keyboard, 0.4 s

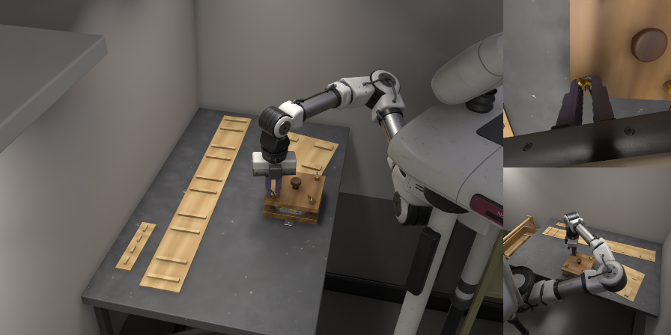R 67 913 1115, 1 100 1, 100 -1 5, 13. Base. Camera 987, 1 60 80, 100 -1 0

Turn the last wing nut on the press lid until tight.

> z20
